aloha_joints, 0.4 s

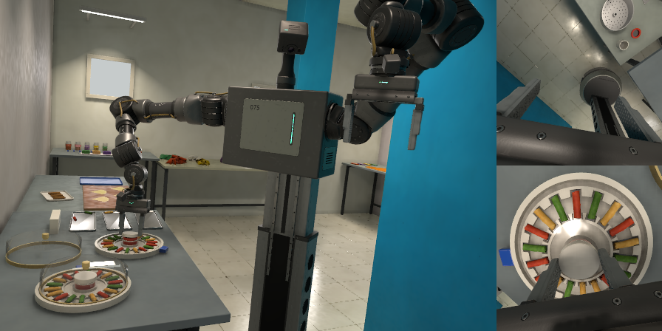R joints 74 81 -121 127 -42 -29 -86, 279 -439 59, 11 6 -99, 48 -88 0, 56. L joints 148 39 -139 97 -80 40 132, 488 403 486, 0 0 -100, 0 -100 0, 110. Torso joints 852. Base. Camera 1261 544 509, -87 -47 -13, -49 87 9
[2.578, 0.689, -2.420, 1.696, -1.405, 0.698, 2.308, 1.00, 1.287, 1.407, -2.114, 2.211, -0.734, -0.506, -1.508, 0.51, 0.852, 0.000, 0.000, 0.000]

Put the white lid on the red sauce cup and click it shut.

[2.579, 0.691, -2.419, 1.700, -1.404, 0.696, 2.311, 1.00, 1.356, 1.285, -2.158, 2.171, -0.898, -0.464, -1.338, 0.42, 0.853, 0.000, 0.000, 0.000]
